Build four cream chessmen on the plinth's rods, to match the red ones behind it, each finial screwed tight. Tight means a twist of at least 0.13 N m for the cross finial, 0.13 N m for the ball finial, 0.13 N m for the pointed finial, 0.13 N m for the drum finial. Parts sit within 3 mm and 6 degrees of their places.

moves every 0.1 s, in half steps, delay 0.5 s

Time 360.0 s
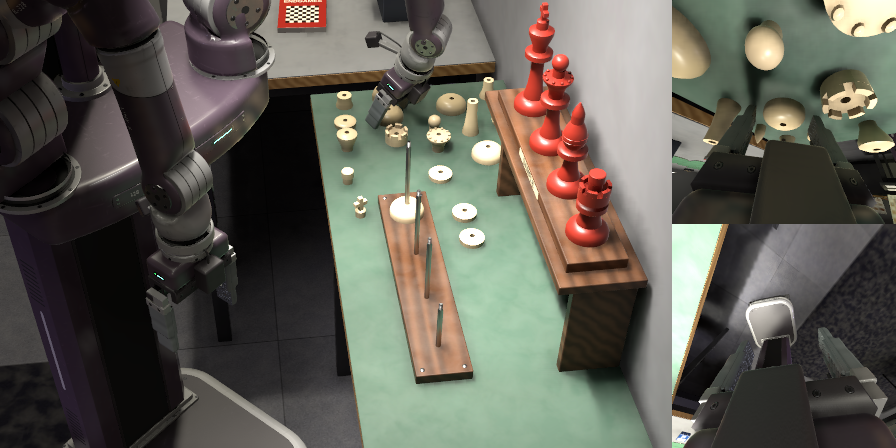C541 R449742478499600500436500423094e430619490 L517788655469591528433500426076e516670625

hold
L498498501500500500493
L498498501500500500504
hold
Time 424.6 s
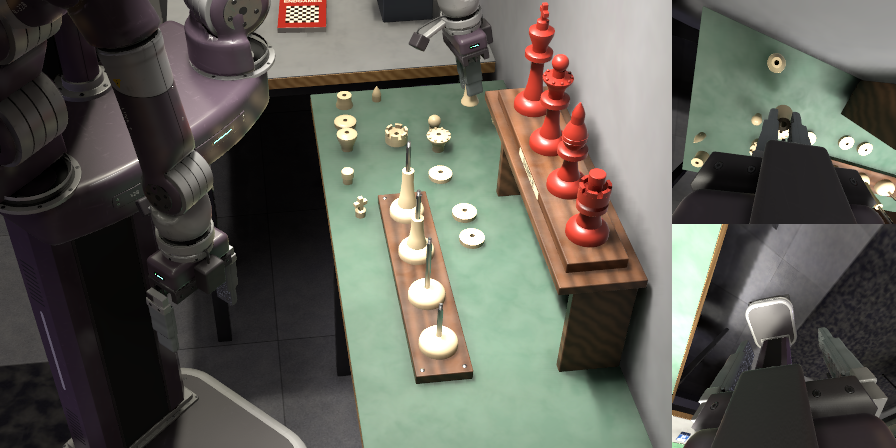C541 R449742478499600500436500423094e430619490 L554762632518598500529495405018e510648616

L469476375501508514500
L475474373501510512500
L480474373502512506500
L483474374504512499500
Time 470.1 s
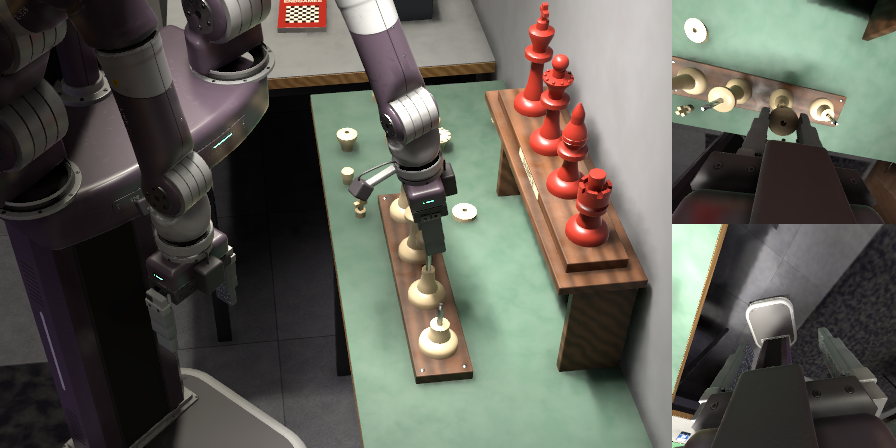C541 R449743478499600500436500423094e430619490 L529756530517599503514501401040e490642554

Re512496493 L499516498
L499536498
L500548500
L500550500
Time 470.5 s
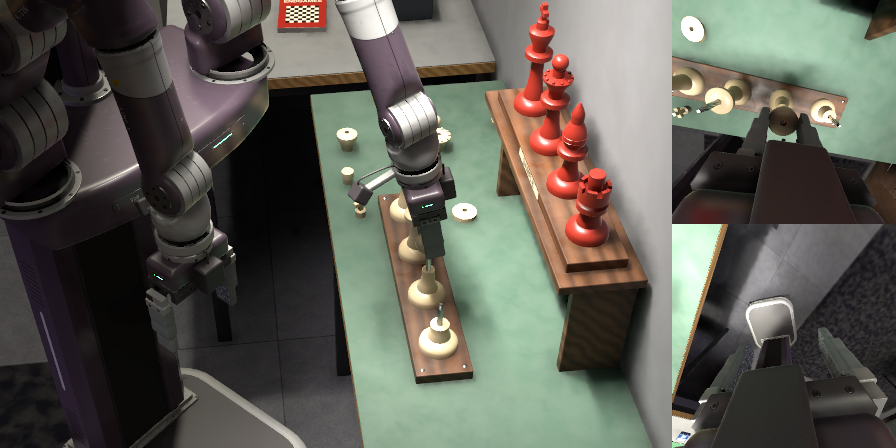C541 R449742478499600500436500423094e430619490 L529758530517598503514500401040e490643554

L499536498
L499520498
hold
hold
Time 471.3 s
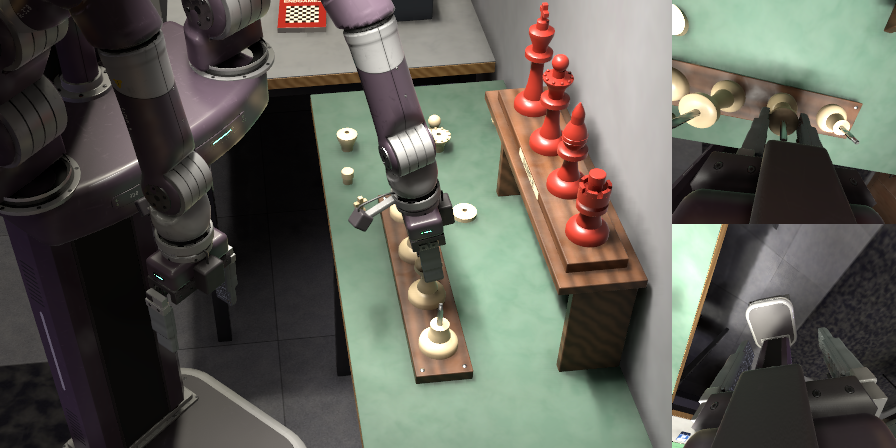C541 R449742478499600500436500423094e432619489 L529770530517598503514500401040e494652550

hold
L499498498500500500517
hold
L498500501
hold
L498490501
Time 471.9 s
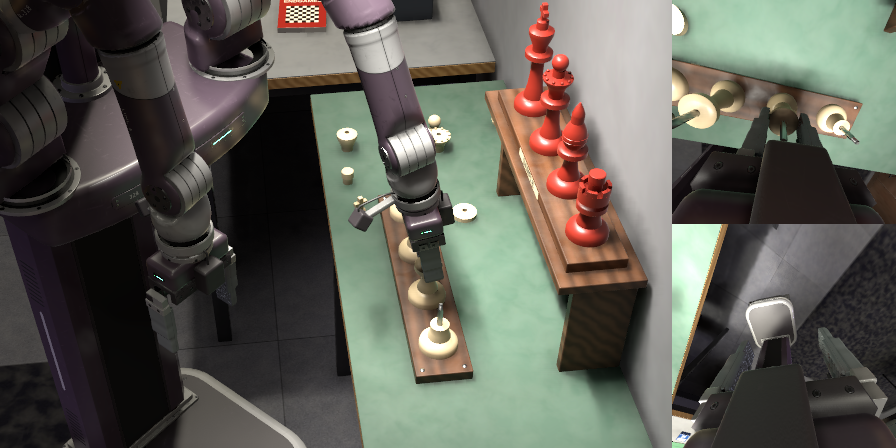C541 R449743478499600500436500423094e432619489 L529770530517598503514500401040e494652551

L500470503
L501450507500498500500
L508432517500494500500
L516428528500492500500
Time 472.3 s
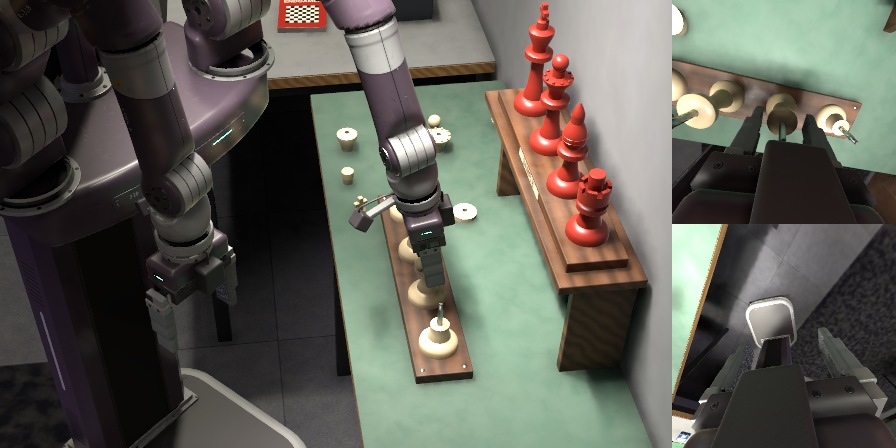C541 R449743478499600500436500423094e432619489 L529770529517598503514500401057e494652550

L527446548501490502500
L538474562501486502500
L544504570500484500500
L544524573502486499500
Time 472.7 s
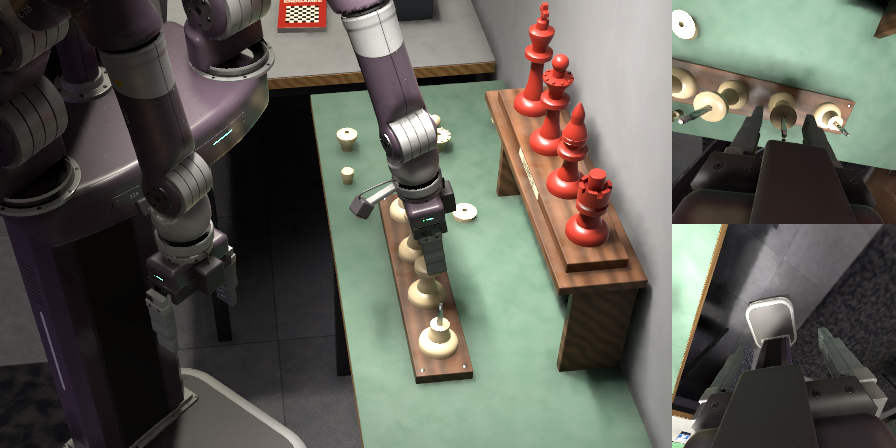C541 R449743478499600500436500423094e432619489 L530762530517598503515500401057e492647552

L539532576502486499500
L533536578502486499500
L525538582502486499500
L516538583502486499503
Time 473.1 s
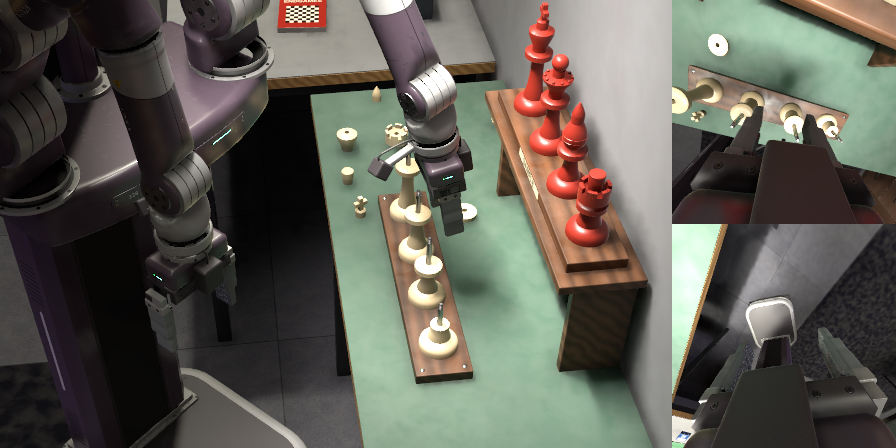C541 R449742478500600500436500423094e432619489 L537753541517599503524499403057e493639559

L506540584502486499500
L500544581502488499500
L497548578502488499500
L499548567502490499500
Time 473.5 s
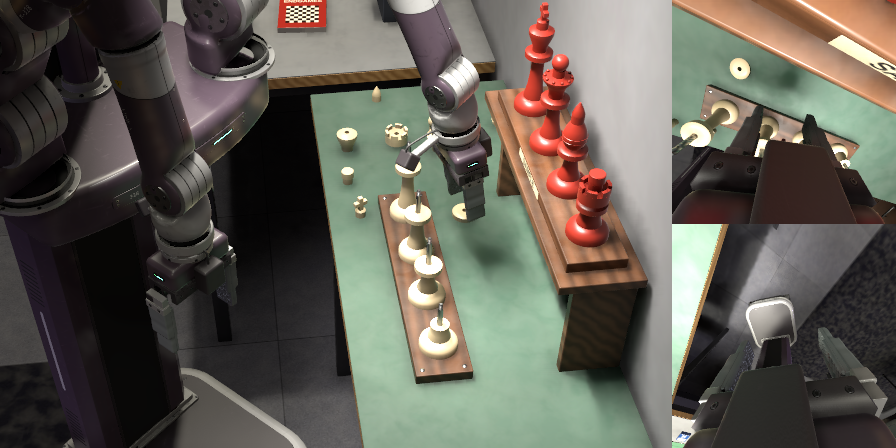C541 R449742478500600500436500423094e432619489 L545761557516599505534499406057e501644566

L501544544502492499500
L502532522502494499500
L499514508
L497502502
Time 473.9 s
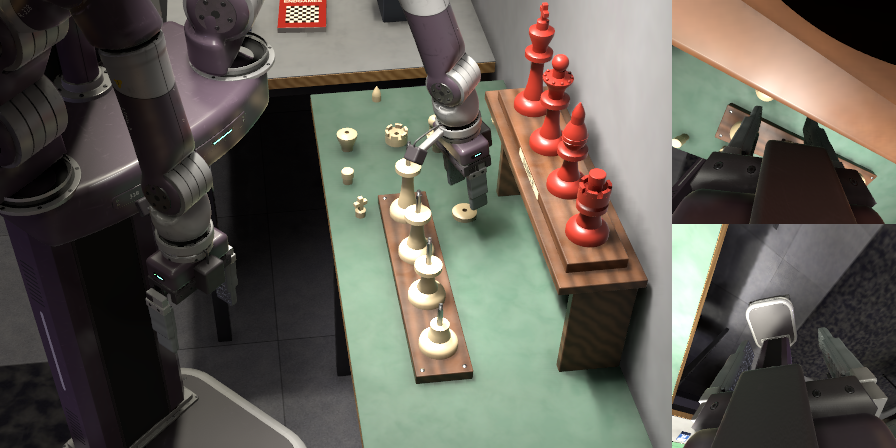C541 R449742478500600500436500423094e432619489 L547770574515599507542500409060e506650574

L498498501
hold
L498504501
L501520502
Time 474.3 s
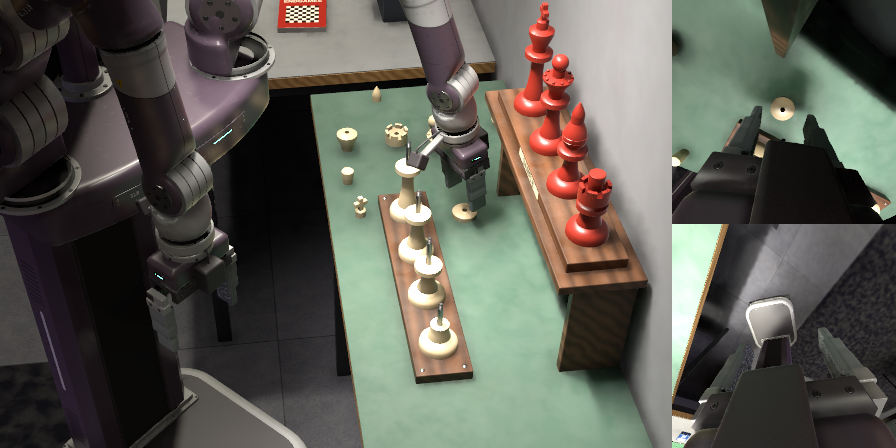C541 R449742478499600500436500423094e432619489 L548779582515599508547500412060e510658579

L501532502
L501536502
L501532502
L498522501
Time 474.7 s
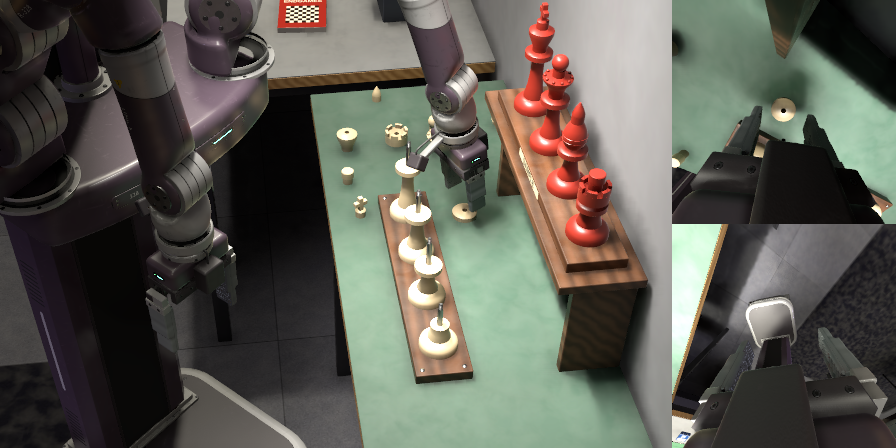C541 R449742478499600500436500423094e432619489 L548779582515598508547500412060e509659580

L498510501
L497504500
hold
hold
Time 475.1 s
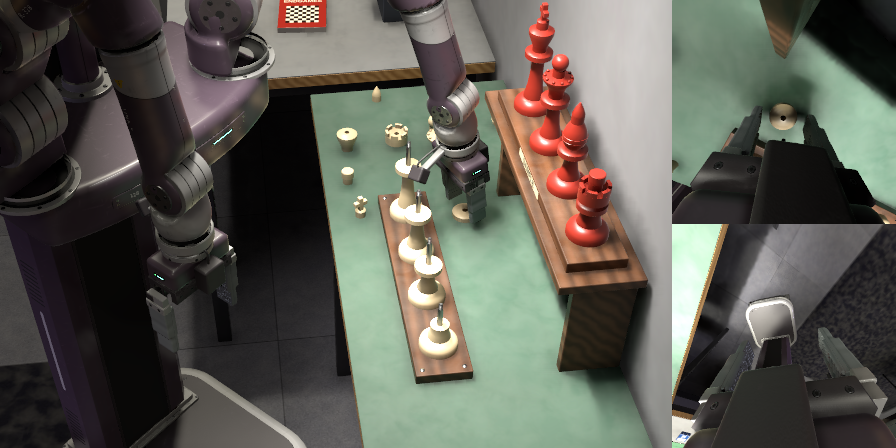C541 R449742478499600500436500423094e432619489 L548786582515599508547500412060e511665580

L500496500500500500475
hold
hold
hold
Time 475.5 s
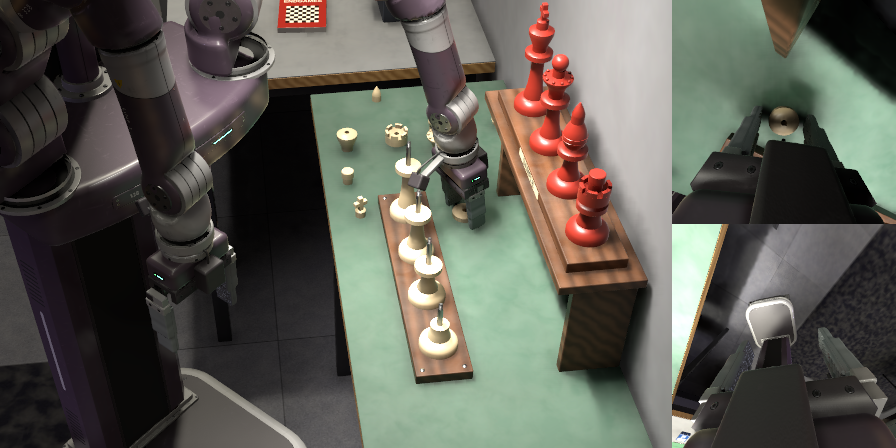C541 R449742478499600500436500423094e432619489 L548789582515599508547500412060e511668580

hold
L497498500499500498494
hold
hold
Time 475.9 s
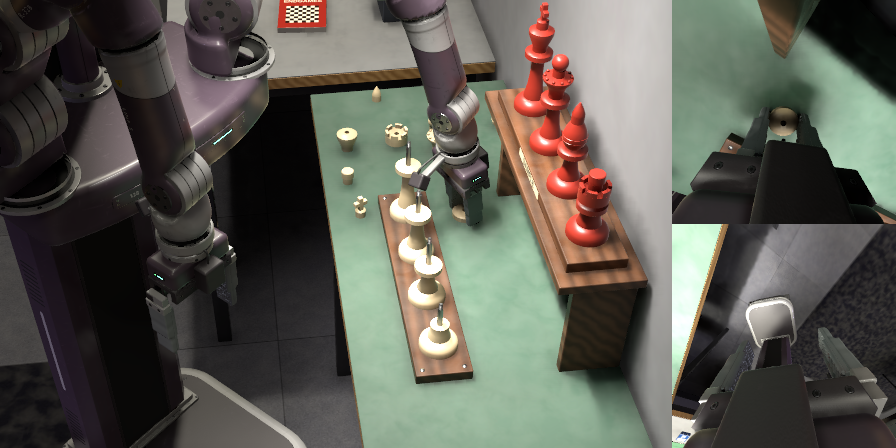C541 R449742478499600500436500423094e432619489 L549789582515599508547500412041e512668580

hold
L494474499
L490444500
L479412499
L471394492501500502500
L471398472500498503500
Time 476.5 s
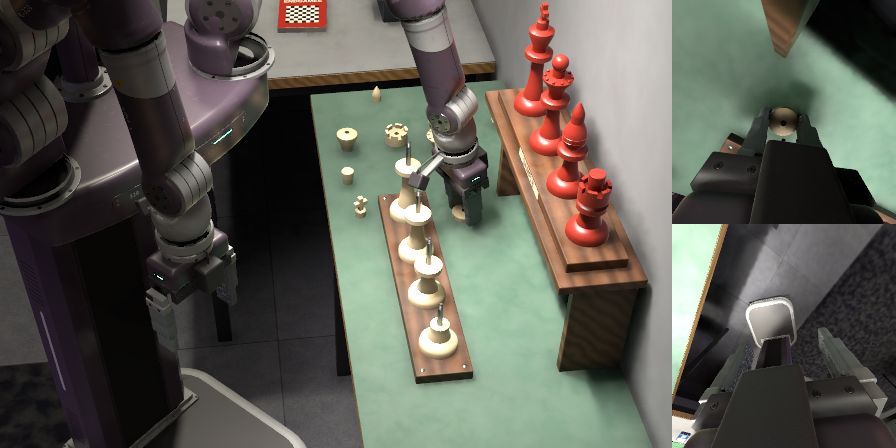C541 R449742478499600500436500423094e432619489 L548789582516598508547499412040e511668580

L478416449
L494440416
L504460388
L508476373498502504500
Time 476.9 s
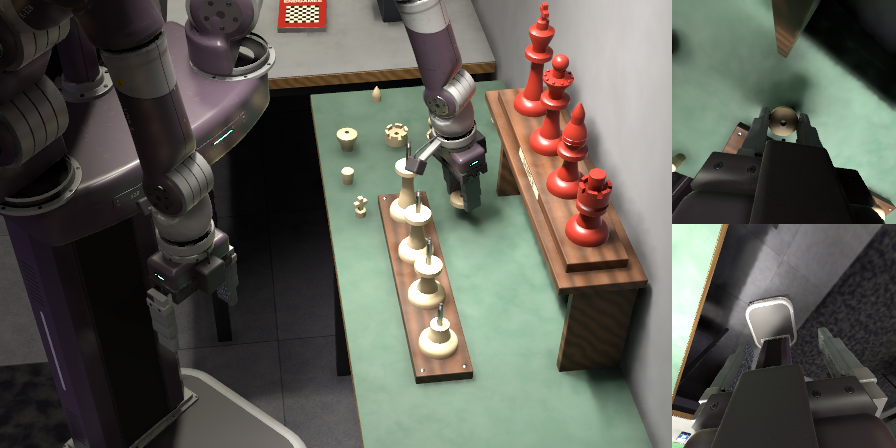C541 R449743478499600500436500423094e432619489 L547778582516598508547499412040e508658580

L503486366497504502500
L492488365
L480488366
L468488368
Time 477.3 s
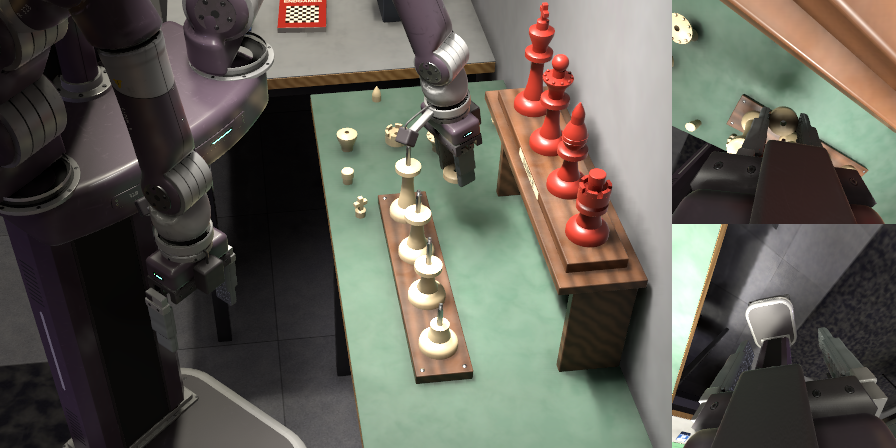C541 R449742478499600500436500423094e432619489 L543759568516598509548500412040e499642571

L460492369
L456502377
L458514391
L470526422499500498500
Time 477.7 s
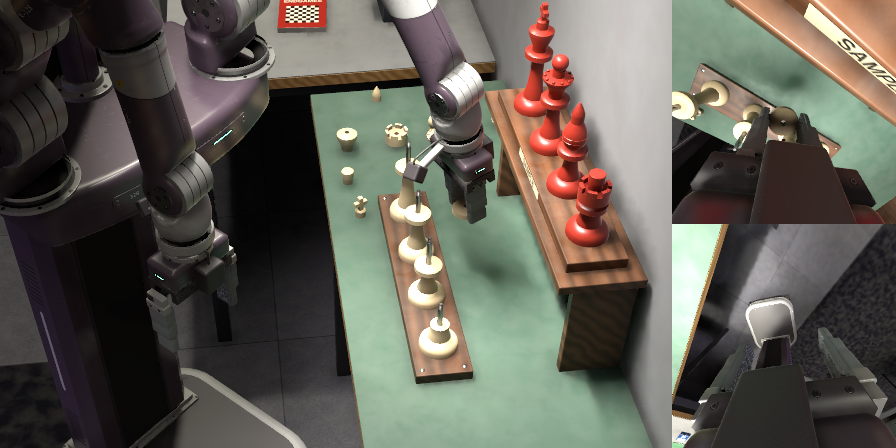C541 R449743478499600500436500423094e432619489 L543756544515599509547501412040e498644560

L484532459
L492522483
hold
hold
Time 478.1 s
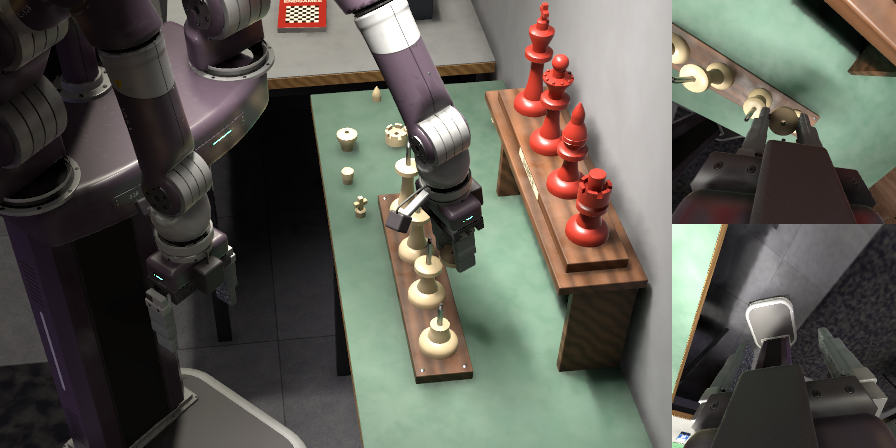C541 R449742478499600500436500423094e432619489 L536755517515598509547501412040e494647545

L497498502
hold
hold
L498500501
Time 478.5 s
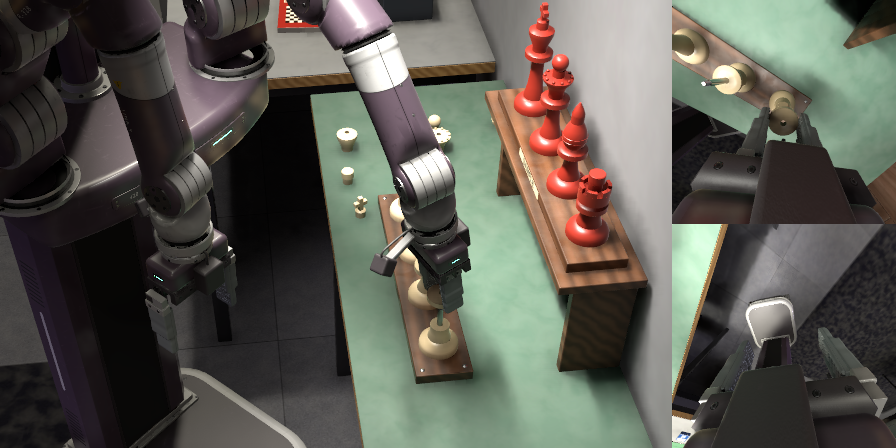C541 R449743478499600500436500423094e432619489 L532761505516598509547500412040e492653538

L500504503
L498506504
L500506503
L500506503
L498506501
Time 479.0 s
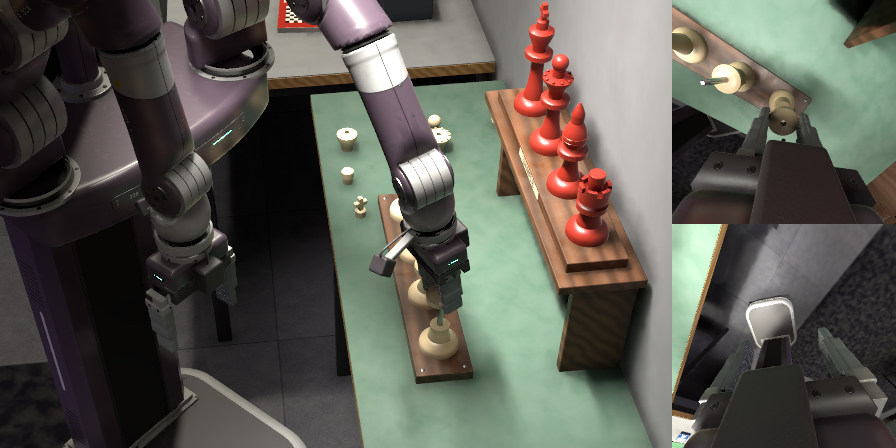C541 R449743478499600500436500423094e432619489 L531761505516598508547500412040e492653538

L498508501
L498510501
L498510501
L498508501
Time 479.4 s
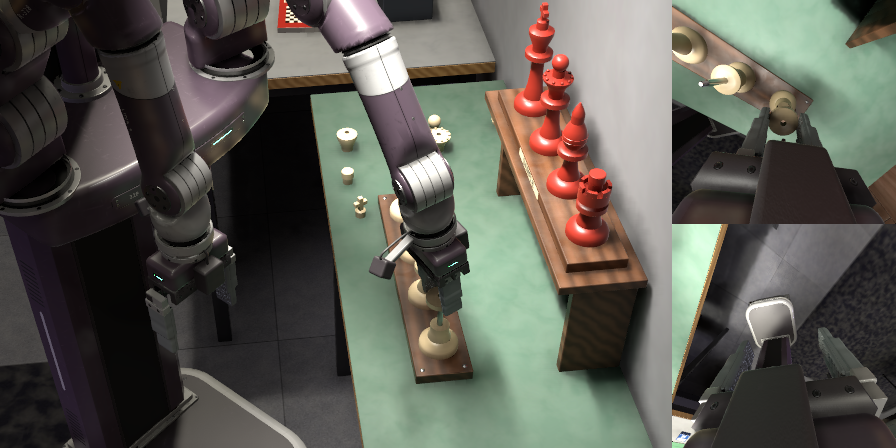C541 R449742478499600500436500423094e432619489 L531762506516598508547500412040e493654538

L498506501
hold
hold
hold
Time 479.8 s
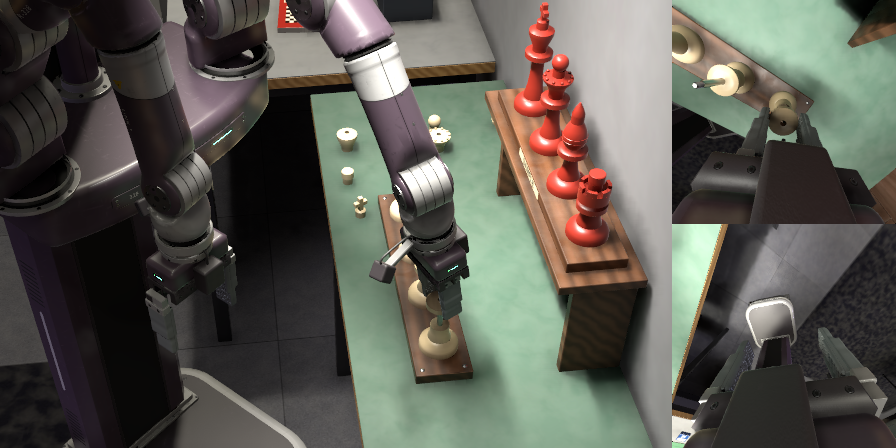C541 R449742478499600500436500423094e432619489 L531764506516598508547500412040e493656537

L500516503
L500534503
L498534504
L498522504
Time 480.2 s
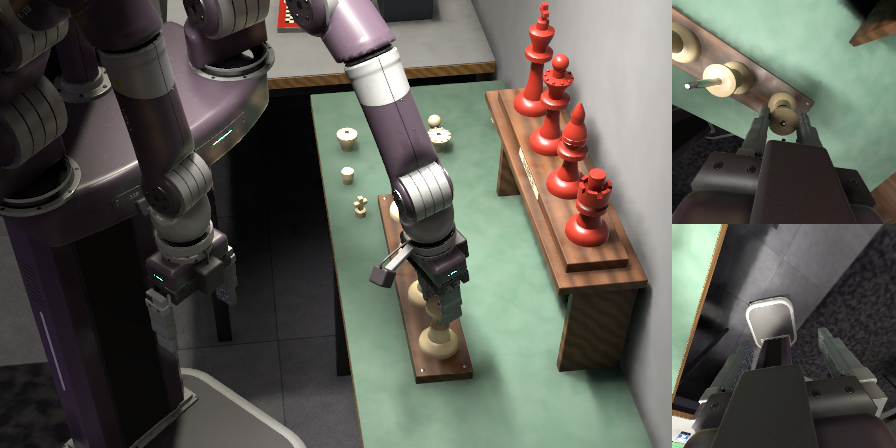C541 R449743478499600500436500423094e432619489 L532766505516598508547500412040e493657537

L498510504
hold
hold
L500500503500500500517
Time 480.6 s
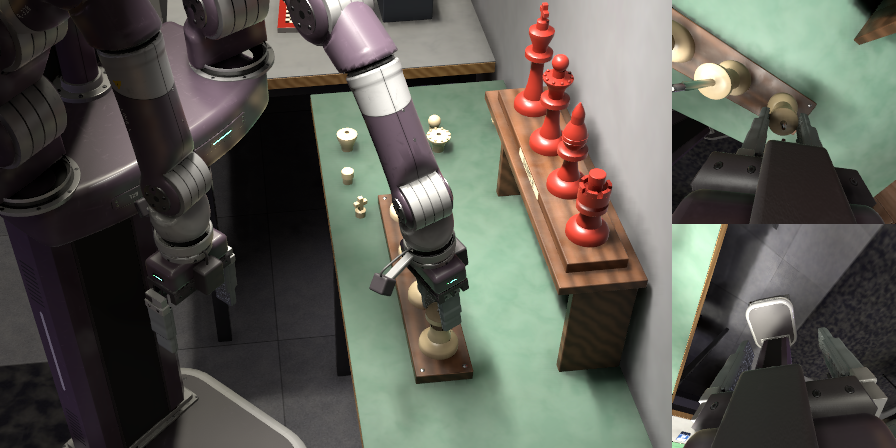C541 R449743478500600500436500423094e432619489 L532771505516598508547500412040e494660536

hold
hold
hold
L498492501
L497472502500498500500
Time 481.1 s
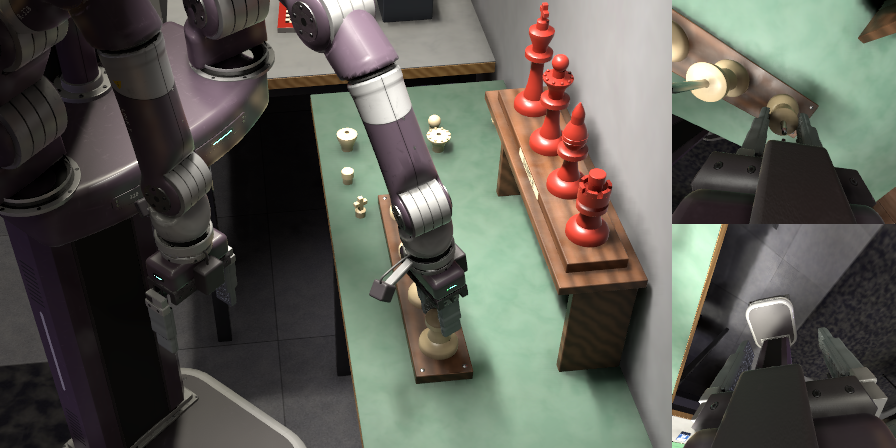C541 R449743478499600500436500423094e431619489 L532773505516598508547499412040e495662535

L496448505
L493422518500498500500
L492408532501498502500
L485416549501504504500
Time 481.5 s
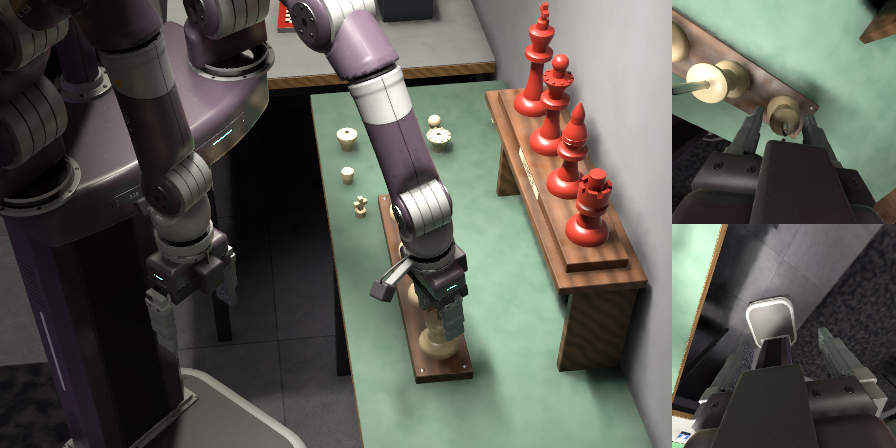C541 R449742478499600500436500423094e432619489 L532773506516598508547500412057e495662536

L479434567502512509500
L472456585500518513500
L469478597498520514500
L464498614497520515500
